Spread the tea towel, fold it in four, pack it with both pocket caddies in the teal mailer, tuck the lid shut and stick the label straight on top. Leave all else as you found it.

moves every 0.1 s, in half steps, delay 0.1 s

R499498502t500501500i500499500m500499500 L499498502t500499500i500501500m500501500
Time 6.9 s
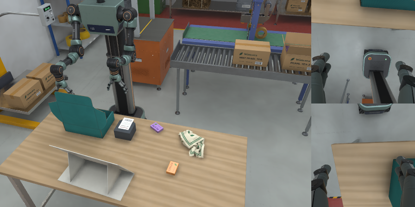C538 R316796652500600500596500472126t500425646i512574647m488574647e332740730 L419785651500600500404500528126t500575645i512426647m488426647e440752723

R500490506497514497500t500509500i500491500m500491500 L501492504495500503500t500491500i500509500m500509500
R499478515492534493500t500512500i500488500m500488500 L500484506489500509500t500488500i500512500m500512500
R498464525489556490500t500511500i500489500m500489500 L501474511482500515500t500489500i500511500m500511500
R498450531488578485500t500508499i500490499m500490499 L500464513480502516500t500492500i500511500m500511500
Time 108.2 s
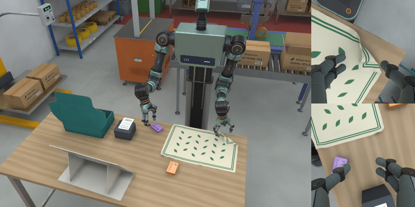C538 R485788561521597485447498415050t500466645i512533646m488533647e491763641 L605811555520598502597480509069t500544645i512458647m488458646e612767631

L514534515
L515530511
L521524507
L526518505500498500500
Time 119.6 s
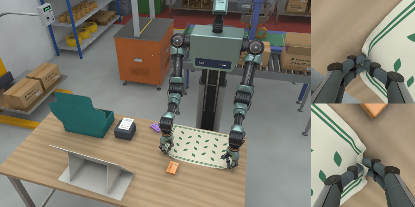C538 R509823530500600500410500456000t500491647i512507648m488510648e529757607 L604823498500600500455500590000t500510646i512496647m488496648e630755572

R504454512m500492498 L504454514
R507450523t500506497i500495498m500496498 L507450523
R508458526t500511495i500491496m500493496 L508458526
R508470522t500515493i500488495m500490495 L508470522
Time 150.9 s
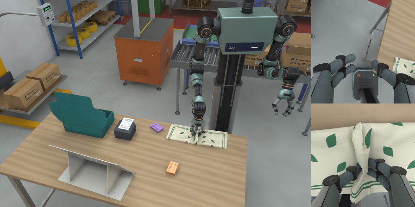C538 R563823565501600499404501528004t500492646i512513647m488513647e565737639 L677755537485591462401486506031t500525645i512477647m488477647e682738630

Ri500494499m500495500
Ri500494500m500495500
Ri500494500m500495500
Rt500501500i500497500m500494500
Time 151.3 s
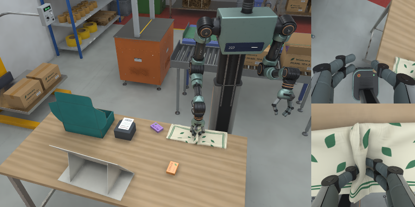C538 R562823565500600499404500528002t500490646i512509647m488509647e565737639 L677755537485591462401487506031t500525645i512477647m488477647e682738630

Ri500500499m500494499
Ri500500499m500493499
Rt500503499i500497499m500498499
Rt500507497i500493498m500495498
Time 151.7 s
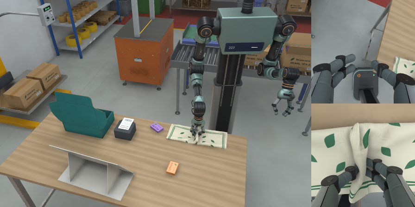C538 R562823565500600500404500528001t500489646i512508647m488507647e565737639 L677755537485591462401486506031t500525645i512477647m488477647e682738630

Rt500511495i500489496m500492496
Rt500513494i500488495m500490495
Rt500513494
hold
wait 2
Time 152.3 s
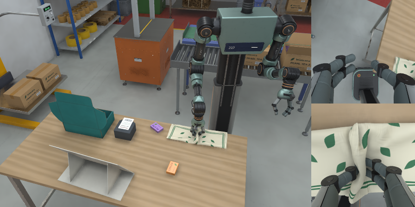C538 R562823565500600500404500528000t500490646i512507647m488506647e565737639 L677755537485591462401486506031t500525645i512477647m488477647e682738630

R503482505
R503462505
R501448503
R499444502
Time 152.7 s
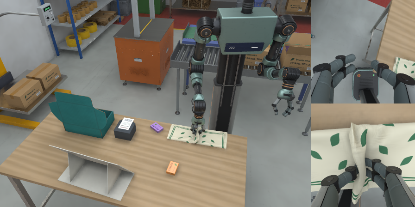C538 R562818565500600500404500528000t500490646i512507647m488506647e565737641 L677756537485591462401487506031t500525645i512477647m488477647e682738630

R499440502499500496500
R499432502498500493500
R499424502497500491500
R499416502498500489500
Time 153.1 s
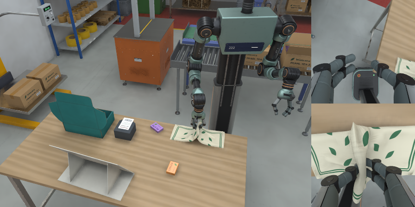C538 R562805565504600499404504528000t500490646i512507647m488506647e562736644 L677755537485591462401486506031t500525645i512477647m488477647e682738630

R499414502498500487500
R498414499497500484500
R497416495494500481500
R499418491492500478500
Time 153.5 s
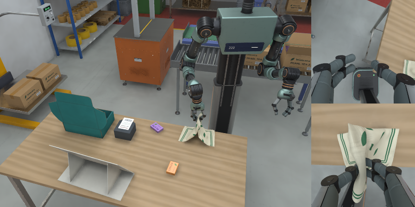C538 R562784564516599495405516527000t500490646i512507647m488506647e544731646 L677755537485591462401486506031t500525645i512477647m488477647e682738630

R502422488494500475500
R505426485494500473500
R518438477493500472500
R531452470494500475500
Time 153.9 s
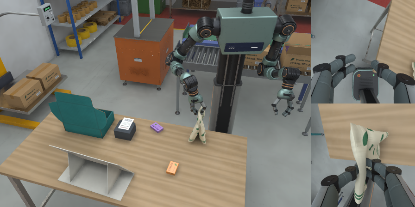C538 R563770561531595491409532526000t500490646i512507647m488506647e527722644 L676755537485591462401487506031t500525645i512477647m488477647e682738630

R541468467494500479500
R546480465495500484500
R548486463495500484500
R546490465494500485500
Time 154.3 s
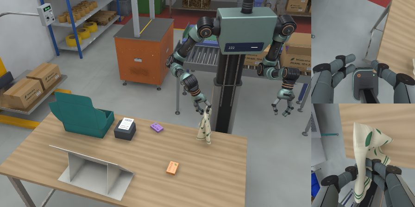C538 R572764553545588487415547525000t500490645i512507647m488506647e527724638 L677755537485591462401487506031t500525645i512477647m488477647e682738630

R539494471496500488500
R533496477497500491500
R519496487
R508496496
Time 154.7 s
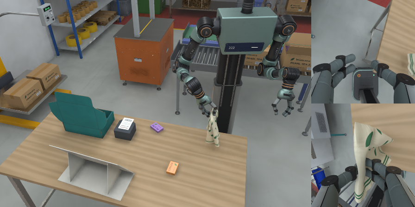C538 R580763547552584485419554523000t500490645i512507647m488506647e538730633 L677755537485591462401487506031t500525645i512477647m488477647e682738630

hold
hold
hold
hold
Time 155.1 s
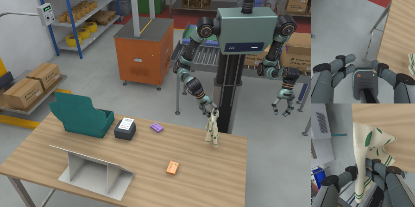C538 R580763547552584485419554523000t500490645i512507647m488506647e539731632 L677755537485591462401487506031t500525645i512477647m488477647e682738630

hold
hold
hold
hold
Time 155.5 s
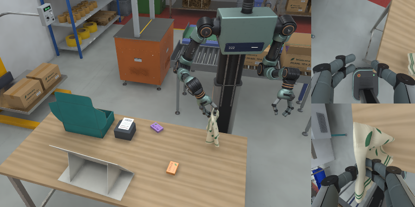C538 R580763547552584485419554523000t500490645i512507647m488506647e539731632 L677755537485591462401487506031t500525645i512477647m488477647e682738630

hold
hold
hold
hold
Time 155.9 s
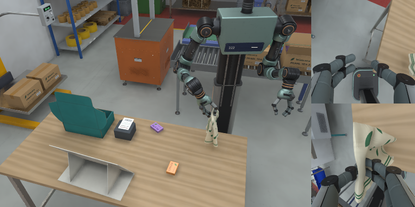C538 R580763547552584485419554523000t500490645i512507647m488506647e539731632 L677755537485591462401487506031t500525645i512477647m488477647e682738630

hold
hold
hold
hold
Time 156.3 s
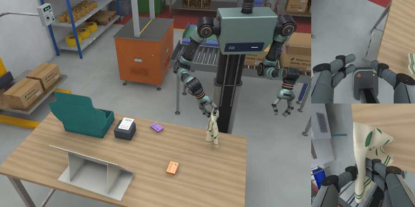C538 R580763547552584485419554523000t500490645i512507647m488506647e539731632 L677755537485591462401487506031t500525645i512477647m488477647e682738630

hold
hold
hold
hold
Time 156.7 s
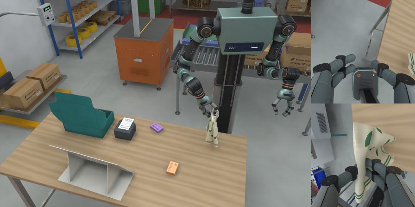C538 R580763547552584485419554523000t500490645i512507647m488506647e539731632 L677755537485591462401487506031t500525645i512477647m488477647e682738630

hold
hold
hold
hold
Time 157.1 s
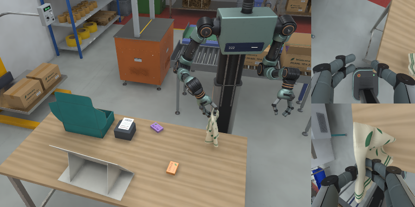C538 R580763547552584485419554523000t500490645i512507647m488506647e539731632 L677755537485591462401487506031t500525645i512477647m488477647e682738630

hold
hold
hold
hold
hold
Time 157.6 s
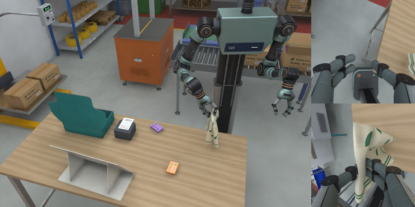C538 R580763547552584485419554523000t500490645i512507647m488506647e539731632 L677755537485591462401487506031t500525645i512477647m488477647e682738630

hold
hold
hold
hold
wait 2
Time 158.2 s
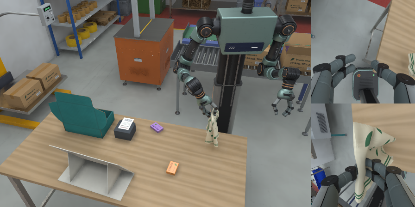C538 R580763547552584485419554523000t500490645i512507647m488506647e539731632 L677755537485591462401487506031t500525645i512477647m488477647e682738630

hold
R487512506501500509500
R473524512504500518500
R466530514507500523500
R464530513507500523500
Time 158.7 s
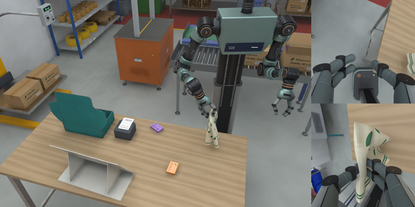C538 R577766548547587486416549524000t500490645i512507647m488506647e539731633 L677755537485591462401487506031t500525645i512477647m488477647e682738630

R460530512506502521500
R457528515503502516500
R453526516501500509500
R449526519503500505500
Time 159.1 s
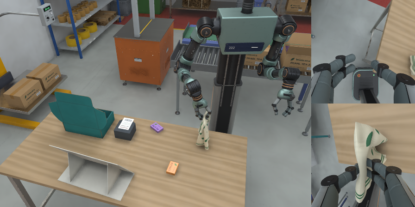C538 R567773551533594490410534527000t500490645i512507647m488506647e536729635 L677755537485591462401486506031t500525645i512477647m488477647e682738630

R447528518501500504500
R450526517
R449530519
R450534517
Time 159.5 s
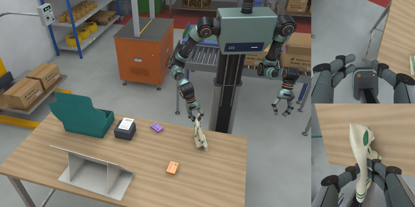C538 R557779554531595491409532527000t500490645i512507647m488506647e528724638 L676755537485591462401487506031t500525645i512477647m488477647e682738630

R448536516
R447540518501500498500
R450540517499500497500
R450542517
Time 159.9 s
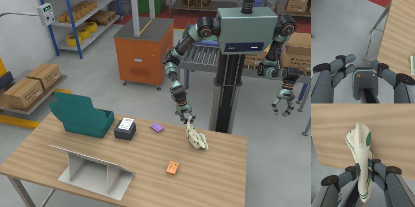C538 R545787557531594491409533527000t500490645i512507647m488506647e521718640 L677755537485591462401487506031t500525645i512477647m488477647e682738630

R452544518
R454546516
R454548516
R455548514
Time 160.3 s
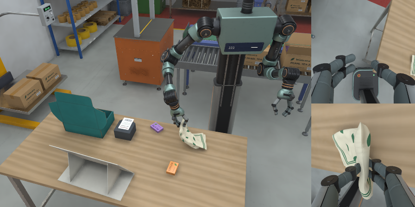C538 R535797560532594490410534527000t500490645i512507647m488506647e519716641 L676755537485591462401487506031t500525645i512477647m488477647e682738630

R457548515501500504500
R461550516
R466546512501500504500
R473538510501500504500
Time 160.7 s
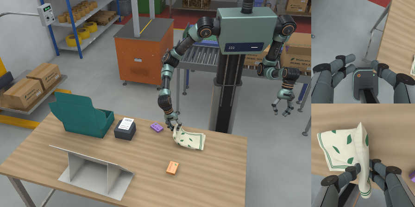C538 R525809563531595491409532527000t500490645i512507647m488506647e521719639 L676755537485591462401487506031t500525645i512477647m488477647e682738630

R478536509501500504500
R480536510501500504500
R480532508501500504500
R485528508501500504500
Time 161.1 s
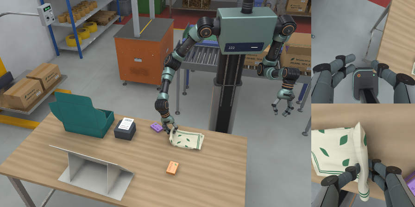C538 R519817565529595491408530527000t500490645i512507647m488506647e524722635 L676755537485591462401487506031t500525645i512477647m488477647e682738630

R492516504
hold
R501498503
hold
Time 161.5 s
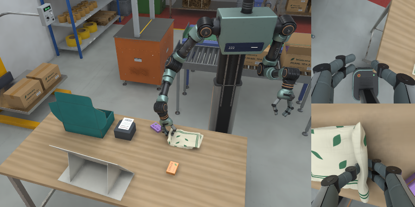C538 R517822565527596492408528527000t500490645i512507647m488506647e525723633 L676755537485591462401487506031t500525645i512477647m488477647e682738630

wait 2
Ri500490496
Rt500505497i500497498m500498498
Rt500491500i500511500m500512500
Rt500481500i500521500m500521500
Rt500479501i500522500m500522500
Rt500487500i500514500m500514500
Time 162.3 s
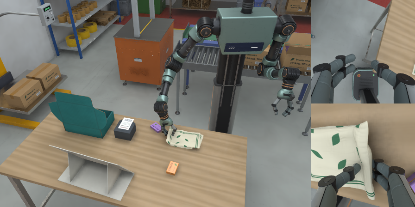C538 R517822565527596492408528527015t500483645i512515647m488515647e525723633 L676755537485591462401487506031t500525645i512477647m488477647e682738630

hold
hold
R502494501
R499478502503500505500
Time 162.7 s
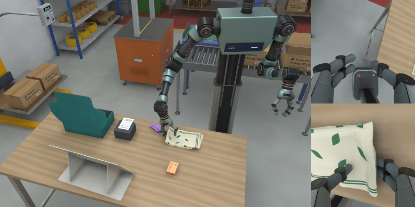C538 R517822565527596492408528527042t500470645i512529647m488529647e525723633 L676755537485591462401487506031t500525645i512477647m488477647e682738630

R497462503503500509500
R499452504502500511500
R501448503505500510500
R503440499506500515500
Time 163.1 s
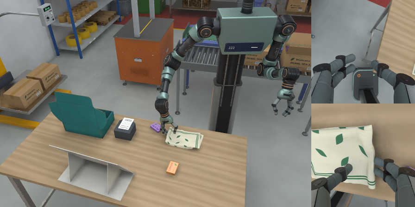C538 R516815566522597493407523527042t500470645i512529647m488529647e522720637 L676755537485591462401487506031t500525645i512477647m488477647e682738630

R507434498506500519500
R508442501504500518500
R506456500504500514500
R504476501
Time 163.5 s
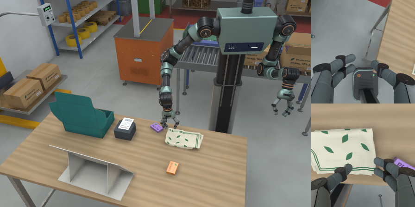C538 R516803565509600497404510528042t500470645i512529647m488529647e517715641 L676755537485591462401487506031t500525645i512477647m488477647e682738630

R502490501
hold
hold
hold
hold
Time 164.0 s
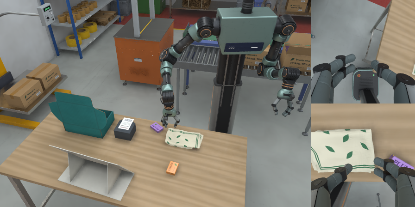C538 R517800565507600498404507528042t500470645i512529647m488529647e517714641 L676755537485591462401487506031t500525645i512477647m488477647e682738630

R503498503
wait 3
R497520503501500503500
R492542504500500506500
R491558503501500509500
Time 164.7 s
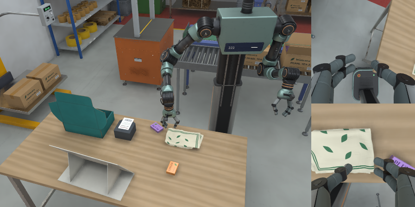C538 R516803565506600499404506528042t500470645i512529647m488529647e518716641 L676755537485591462401487506031t500525645i512477647m488477647e682738630

R488562504501500509500
R492556506
R496542505501500504500
R499532504
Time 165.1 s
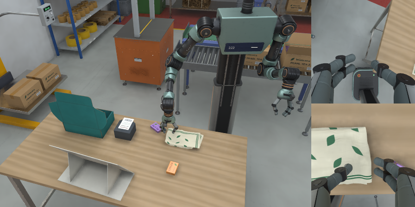C538 R514816566501600500404501528042t500470645i512529647m488529647e526723637 L677755537485591462401487506031t500525645i512477647m488477647e682738630

R499528502
R499528502
R502524501
R502512501
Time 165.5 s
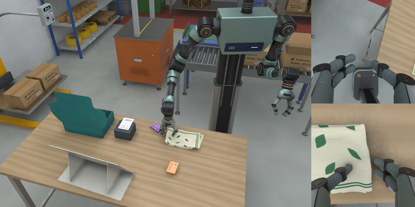C538 R513823566500600500404500528042t500470645i512529647m488529647e530726635 L676755537485591462401487506031t500525645i512477647m488477647e682738630

hold
Rt500499501
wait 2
R501502503t500499501
Rt500504500i500494500m500495500
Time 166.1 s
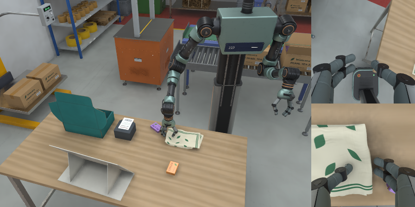C538 R513823566500600500404501528042t500471645i512529647m488529647e531727634 L677755537485591462401487506031t500525645i512477647m488477647e682738630

R504502501
Rt500505500m500495500
R504502501t500504500i500494500m500495500
R504502501t500504500i500494500m500495500
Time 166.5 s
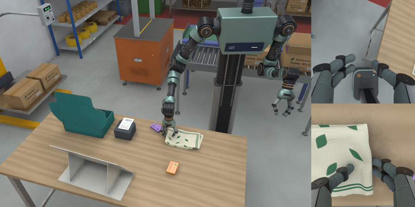C538 R514823566500600500404501528033t500474645i512524647m488524647e531727634 L677755537485591462401486506031t500525645i512477647m488477647e682738630

R504502501t500504500i500494500m500495500
R503502503t500504500i500494500m500495500
R504502501i500494500m500495500
R504502501t500504500i500494499m500495500
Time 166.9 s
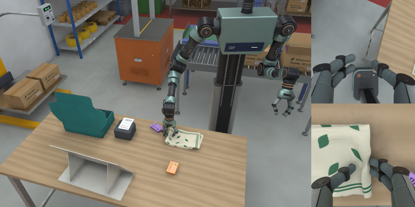C538 R515823566500600500404501528024t500477645i512518647m488519647e532727634 L677755537485591462401486506031t500525645i512477647m488477647e682738630

R506504502t500504500i500493499m500495500
R506504502t500504500i500493499m500494500
R506502502t500504501i500494500m500494500
Rt500504501i500494500m500494500
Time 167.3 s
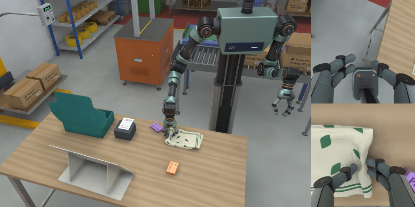C538 R516823565500600500404500528014t500481645i512512647m488513647e532727634 L677755537485591462401486506031t500525645i512477647m488477647e682738630

R505504504t500504500i500494499m500494499
R505504504t500505500i500493499m500494499
R505504504t500505500i500494500m500494500
R503504503t500501500i500494500m500494500
